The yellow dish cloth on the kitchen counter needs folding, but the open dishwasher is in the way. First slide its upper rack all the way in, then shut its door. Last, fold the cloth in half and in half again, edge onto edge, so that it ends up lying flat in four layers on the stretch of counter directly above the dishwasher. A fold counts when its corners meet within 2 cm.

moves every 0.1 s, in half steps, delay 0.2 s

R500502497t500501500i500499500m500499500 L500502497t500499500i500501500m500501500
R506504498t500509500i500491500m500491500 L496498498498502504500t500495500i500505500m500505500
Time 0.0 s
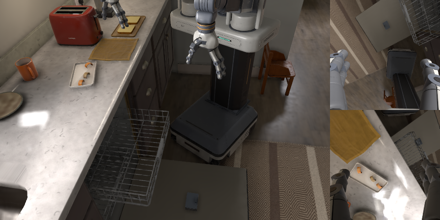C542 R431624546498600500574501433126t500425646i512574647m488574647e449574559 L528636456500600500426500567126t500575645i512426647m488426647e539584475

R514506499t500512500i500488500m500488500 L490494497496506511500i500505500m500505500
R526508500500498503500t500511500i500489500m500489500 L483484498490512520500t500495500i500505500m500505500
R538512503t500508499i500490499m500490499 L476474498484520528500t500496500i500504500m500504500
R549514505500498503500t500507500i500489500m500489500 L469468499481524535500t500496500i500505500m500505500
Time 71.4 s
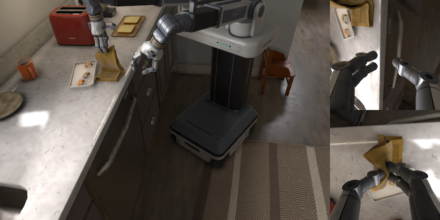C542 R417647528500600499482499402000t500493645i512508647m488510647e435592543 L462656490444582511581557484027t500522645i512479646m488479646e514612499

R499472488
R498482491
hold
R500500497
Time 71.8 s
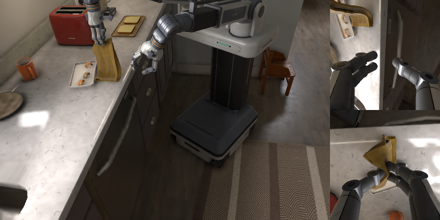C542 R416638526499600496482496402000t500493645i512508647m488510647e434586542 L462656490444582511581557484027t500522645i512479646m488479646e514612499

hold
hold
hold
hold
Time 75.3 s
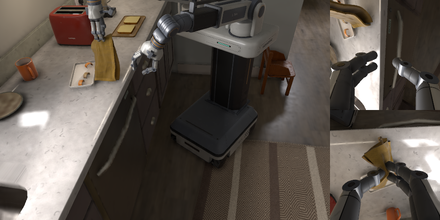C542 R418636528498599488482488402000t500493645i512509647m488510647e437586550 L462656490444582511581557484027t500522645i512479646m488479646e514612499

R509542534496500501500
R507534525496500501500
R505524516
R502514506
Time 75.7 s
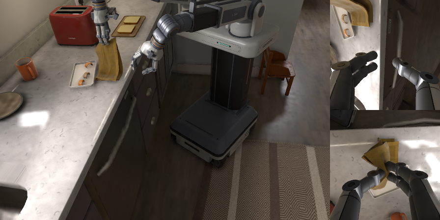C542 R420645535497599485482485403000t500493645i512509647m488510647e440594558 L462656490444582511581557484027t500522645i512479646m488479646e514612499

R500506500
hold
hold
hold
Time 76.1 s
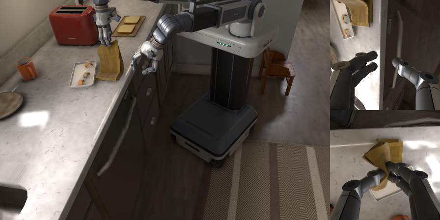C542 R420647537497599484482484403000t500493645i512509647m488510647e440595560 L462656490444582511581557484027t500522645i512479646m488479646e514612499

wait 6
R499500496498500501500
R499492493491500502500
R499484488484500502500
R496474482475500504500
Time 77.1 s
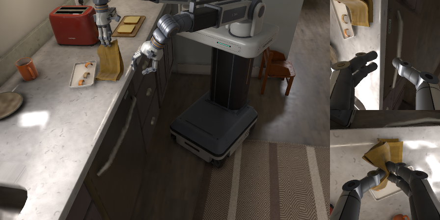C542 R420647537497599483482483403000t500493645i512509647m488510647e441595561 L462656490444582511581557484027t500522645i512479646m488479646e514612499

R497466477469500506500
R496464475465500507500
R495464474465500507500
R495466474465500507500
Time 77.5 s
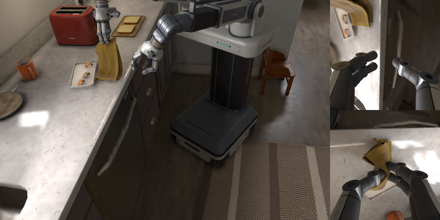C542 R419640533494593464483464408000t500493645i512509647m488510647e442592568 L462656490444582511581557484027t500522645i512479646m488479646e514612499

R496470475467502506500
R498480481475502504500
R497490487487500503500
R499502498494500502500
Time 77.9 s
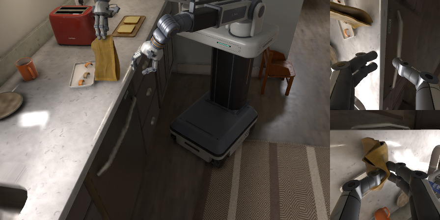C542 R418632528489581443485442420000t500494645i512509647m488510647e444593574 L462656490444582511581557484027t500522645i512479646m488479646e514612499

R502514509
R505524519
R507532525
R507538528
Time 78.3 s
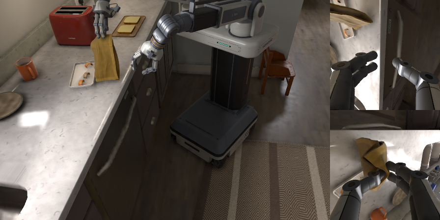C542 R418633529488579439485438423000t500494645i512509647m488510647e445595577 L462656490444582511581557484027t500522645i512479646m488479646e514612499

R508542529
R507546532504500499500
R507544532506500498500
R507534525
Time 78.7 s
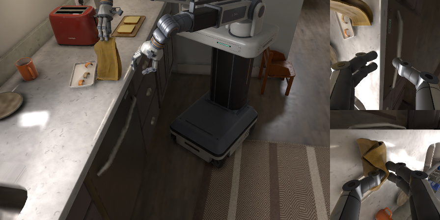C542 R420641536488579439485438423000t500494645i512509647m488510647e448602584 L462656490444582511581557484027t500522645i512479646m488479646e514612499

R505524516504500499500
R502514506
hold
hold
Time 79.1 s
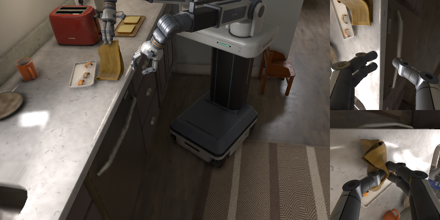C542 R421648541489581442485441421000t500494645i512509647m488510647e449606587 L462656490444582511581557484027t500522645i512479646m488479646e514612499

hold
hold
R502512506504496499500
R502528516509494498500
R504542525514494499500
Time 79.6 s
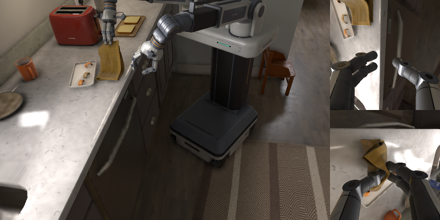C542 R421649542490582443486442420000t500494645i512509647m488510647e448606587 L462656490444582511581557484027t500522645i512479646m488479646e514612499

R507552528519492498500
R504558518523492497500
R498558501525496496500
R494552479520498497500
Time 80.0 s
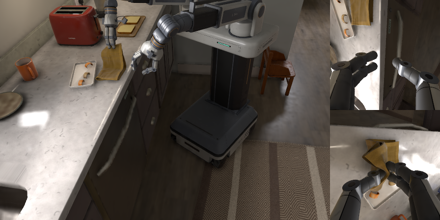C542 R422659548494588453489453412000t500494645i512509647m488510647e447611586 L462656490444582511581557484027t500522645i512479646m488479646e514612499

R490542462516500498500
R490534452512500499500
R488530449
R489526453503500500500
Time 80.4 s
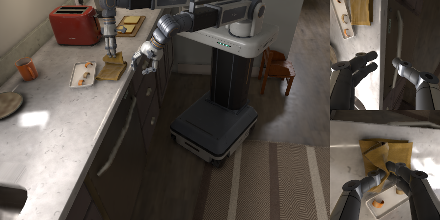C542 R420669542496594465489465407000t500494645i512509647m488510647e444616575 L462656490444582511581557484027t500522645i512479646m488479646e514612499

R492522461
R494522467
R493522472
R496518478
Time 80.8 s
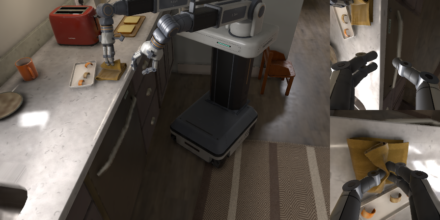C542 R418674533496594466489466407000t500494645i512509647m488510647e441620567 L462656490444582511581557484027t500522645i512479646m488479646e514612499

R497512487
R499508493
hold
hold
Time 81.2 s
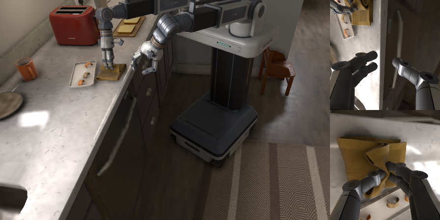C542 R418676531496594466489466407000t500494645i512509647m488510647e440622565 L462656490444582511581557484027t500522645i512479646m488479646e514612499

hold
R501494504500502500500
R503486510500504500500
R506476521502508499500
R509468531504508499500
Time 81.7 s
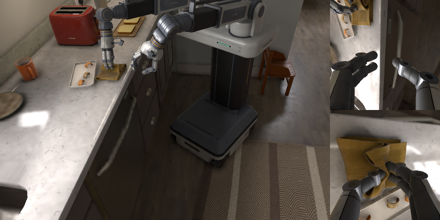C542 R418675532496594466488465407000t500494645i512509647m488510647e441621566 L462656490444582511581557484027t500522645i512479646m488479646e514612499

R512466544507506499500
R512468551509504498500
R515480555512504499500
R517494558515502496500
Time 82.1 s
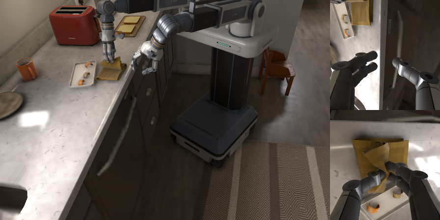C542 R420668540494595469484468407000t500494645i512508647m488510647e444614572 L462656490444582511581557484027t500522645i512479646m488479646e514612499

R517510558515500496500
R514524557513500497500
R513536553513500497500
R514538547513498497500
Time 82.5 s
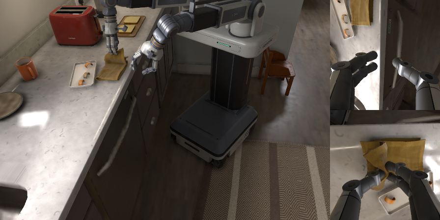C542 R423668553496597478482478404000t500494645i512508647m488510647e447614579 L462656490444582511581557484027t500522645i512479646m488479646e514612499

R511540540513500497500
R510542533513500497500
R507536525512500499500
R506530518
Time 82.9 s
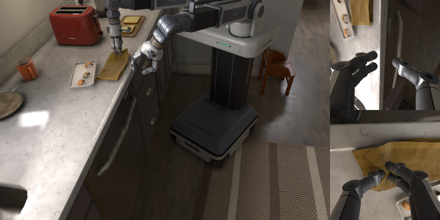C542 R426676564498599487482487403000t500493645i512508647m488510647e449620583 L462656490444582511581557484027t500522645i512479646m488479646e514612499

R503520510503500500500
R502512506
R500506500
R500504497
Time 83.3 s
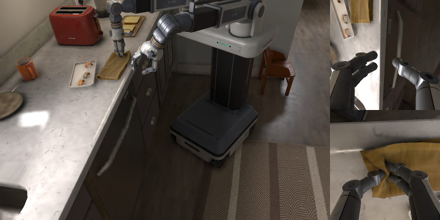C542 R427681568498600491482491402000t500493645i512508647m488510647e450624585 L462656490444582511581557484027t500522645i512479646m488479646e514612499

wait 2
Rt500512494
Rt500504496i500497497m500496497
Rt500489499i500510499m500509499
Rt500479500i500519500m500517500
Rt500477502i500520501m500519501
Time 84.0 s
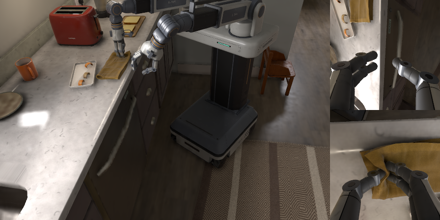C542 R427682568498600491482491402000t500493645i512508646m488510646e450624585 L462656490444582511581557484027t500522645i512479646m488479646e514612499

Rt500485501i500513501m500513501
Rt500494500m500506500
Rt500499500
hold
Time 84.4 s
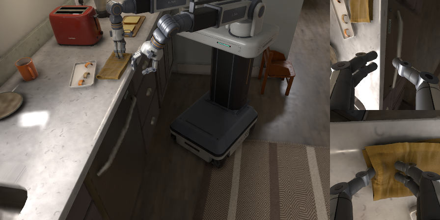C542 R427682568498600491482491402039t500471646i512527647m488527647e450624585 L462656490444582511581557484027t500522645i512479646m488479646e514612499

hold
R500494500
R502486503
R502478506
R502476506
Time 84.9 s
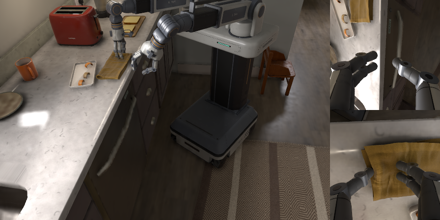C542 R427680569498600491482491402040t500471646i512528647m488528647e450623586 L462656490444582511581557484027t500522645i512479646m488479646e514612499

R502480506
R501486504
hold
hold
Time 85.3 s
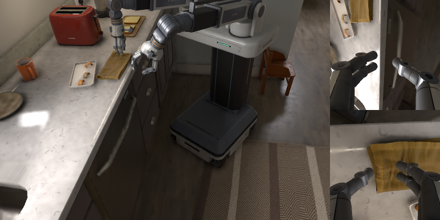C542 R428676571498600491482491402040t500471646i512528647m488528647e450619587 L462656490444582511581557484027t500522645i512479646m488479646e514612499

hold
R503508500
R508516504497498500500
R511526507496496501500
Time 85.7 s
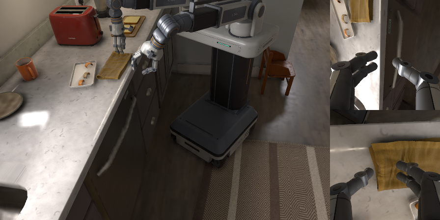C542 R428675571498600491482491402040t500471646i512528647m488528647e450619587 L462656490444582511581557484027t500522645i512479646m488479646e514612499

R509530508496496501500
R506528505
R503524500
R502518499
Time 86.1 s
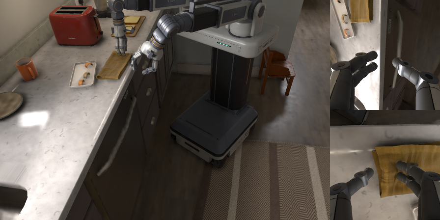C542 R429680573498599488484488402040t500471646i512528647m488528647e453624591 L462656490444582511581557484027t500522645i512479646m488479646e514612499

R500510497
Rm500499500
hold
hold
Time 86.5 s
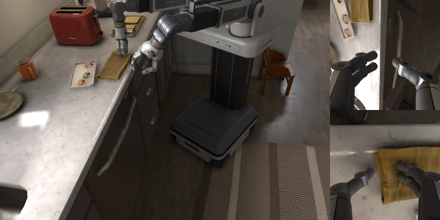C542 R430683573498599488484488402039t500472645i512528647m488529647e453625591 L462656490444582511581557484027t500522645i512479646m488479646e514612499

Rt500504500i500495500m500495500
hold
Ri500495500m500495500
R501508494t500504500i500494500m500495500
Rt500504500m500495500
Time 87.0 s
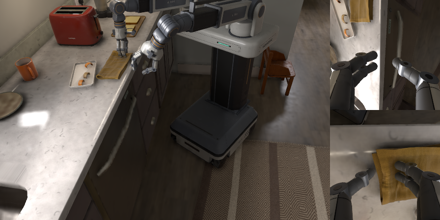C542 R430683573498599488484488402034t500473645i512524647m488525647e453625591 L462656490444582511581557484027t500522645i512479646m488479646e514612499

Ri500494500m500495500
Rt500504500i500494500m500495500
Rt500504500i500494500m500495500
Ri500494500m500495500
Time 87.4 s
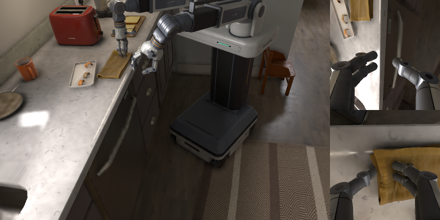C542 R430683573498599488484488402026t500476645i512519647m488520647e453625591 L462656490444582511581557484027t500522645i512479646m488479646e514612499

Rt500504501i500494500m500495500
Rt500504501i500494500m500495500
Rt500504500i500494500m500495500
Rt500506500i500494500m500495500
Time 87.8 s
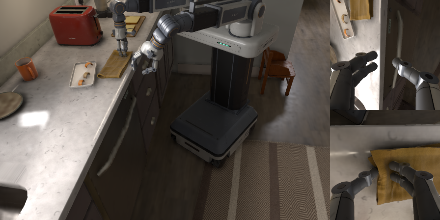C542 R430683573498599488484488402018t500479646i512514647m488515647e453625591 L463656490444582511581557484027t500522645i512479646m488479646e514612499

Rt500506500i500494500m500495500
R499508498500500500500t500506500i500494500m500495500
R500508500t500506500i500499500m500494500
Rt500507499i500500499
